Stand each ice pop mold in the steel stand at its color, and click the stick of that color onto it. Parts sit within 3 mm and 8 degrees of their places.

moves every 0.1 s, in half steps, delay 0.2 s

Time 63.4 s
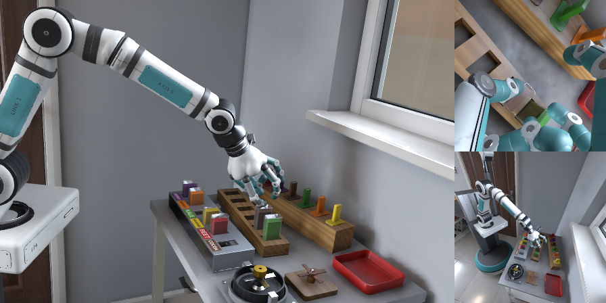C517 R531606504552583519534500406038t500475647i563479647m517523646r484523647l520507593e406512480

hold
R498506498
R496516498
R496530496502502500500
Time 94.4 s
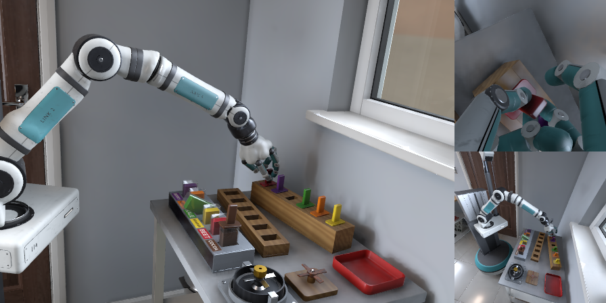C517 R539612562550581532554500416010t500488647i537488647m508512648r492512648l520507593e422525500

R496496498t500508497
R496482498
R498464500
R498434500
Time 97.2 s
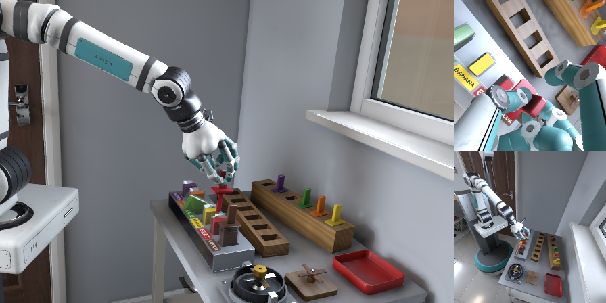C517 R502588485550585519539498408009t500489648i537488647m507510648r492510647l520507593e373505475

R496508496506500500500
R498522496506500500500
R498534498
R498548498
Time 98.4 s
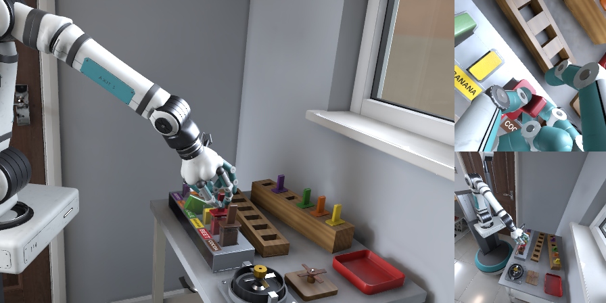C517 R502603485550584522539501408009t500489648i537488647m507510648r492510647l520507593e380505475

R492506495505500490500t500502499m500501499r500499499
Rt500503498m501502500
Rt500504497m501504500r499499499
Rt500505496m500501499r499497498
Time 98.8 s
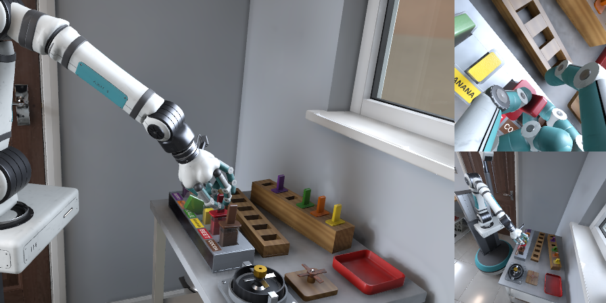C517 R501604485555580525539501408010t500489648i537488647m508511648r493511647l520507593e378505475

Rt500506497m499499499r500496498
Rt500496499m503503500r496502500
hold
Rt500495499m504502500r496502500
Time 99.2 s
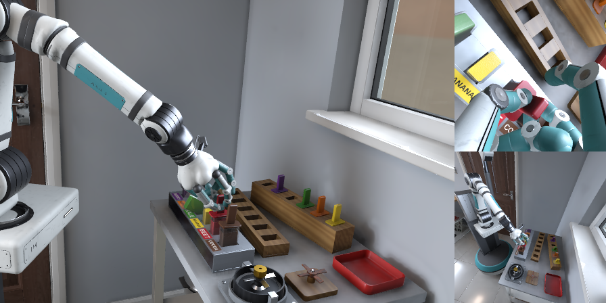C517 R501604485555580525539501408010t500490646i537488647m508513647r492512647l520507593e378505475

Rt500494500m503503500r497503500
Rt500492501m503503500r498504501
Rt500495501r499504500
Rm501502499r499503500
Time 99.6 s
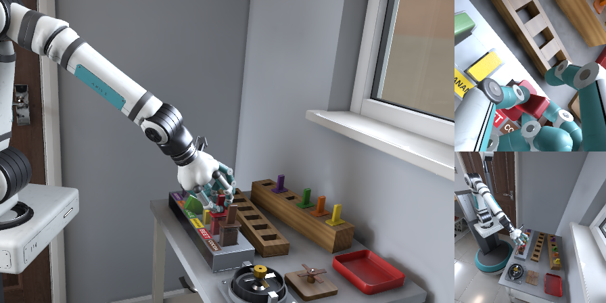C517 R501604485555580525539502408021t500483645i537488647m512516647r488514647l520507593e378505475

hold
hold
hold
R498484500
R498468500
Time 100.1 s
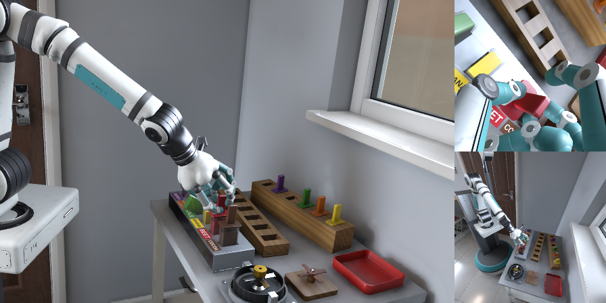C517 R501604485555580525539502408028t500479646i537488647m513518646r487518647l520507593e378505475

R498440498
R506424499
R542438507500498500500
R579468517500494500500
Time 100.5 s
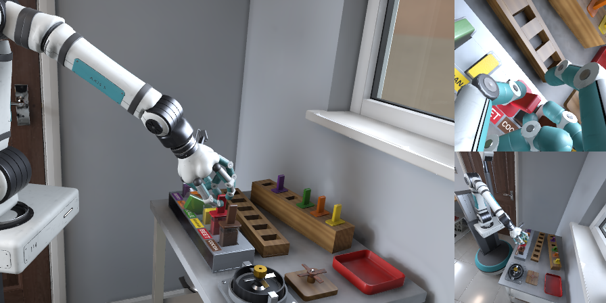C517 R502596485555580525539501408028t500479646i537488647m514518646r487518647l520507593e373505475

R601494520500492500500
R605502521500492500500
R603506521500494498500
R603508521500494498500
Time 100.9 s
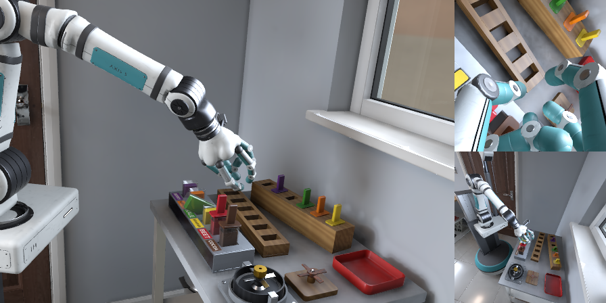C517 R518590488554580527543501410028t500479646i537488647m514518646r487518647l520507593e391507475

R603508521500494498500
R601510520500494498500
R601510520500494498500
R601510520500494498500
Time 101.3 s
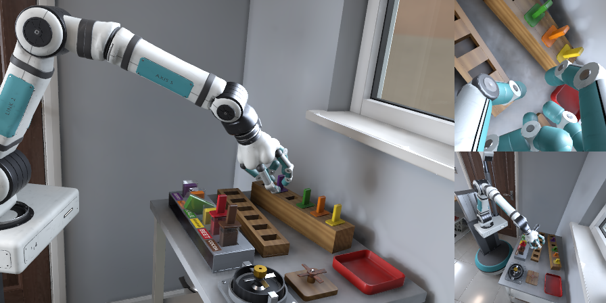C517 R541592493552580529547501412028t500479646i537488647m514518646r487518647l520507593e412515475

R601510520500494498500
R601512520500494496500
R595514520500494496500
R585516517500494498500
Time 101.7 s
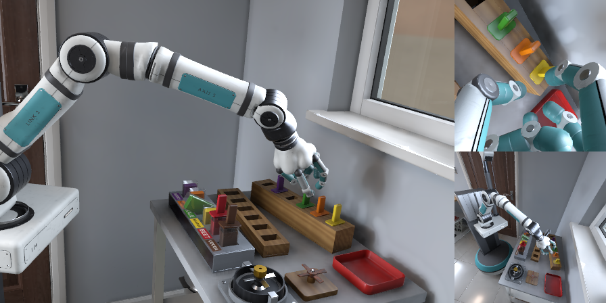C517 R563595498551581531551501414028t500479646i537488647m514518646r487518647l520507593e433529477

R557518509500496498500
R528518504
R508506501
hold
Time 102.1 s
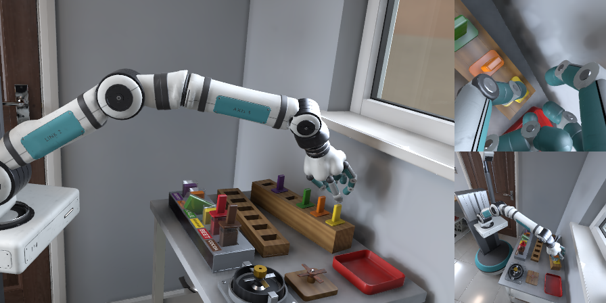C517 R578600501550581532554500416028t500479646i537488647m514518646r487518647l520507593e445543478

hold
hold
R498506496
R496518496
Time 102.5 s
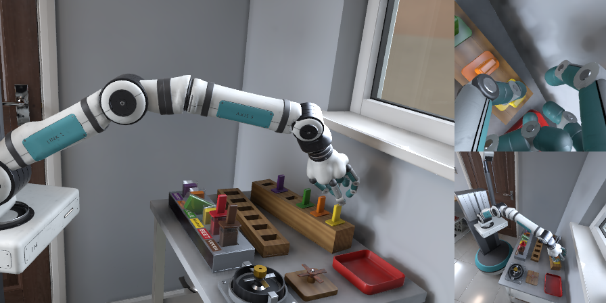C517 R579600502550580533554500416028t500479646i537488647m514518646r487518647l520507593e445544478

R496536496
R496546498
R498544498
R498532500
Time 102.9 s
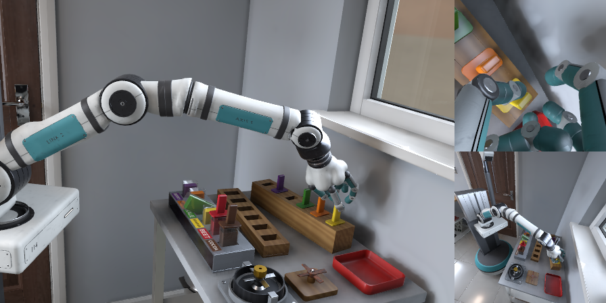C517 R579609501550580533554500416028t500479646i537488647m514518646r487518647l520507593e446544478

R498516498
hold
hold
hold
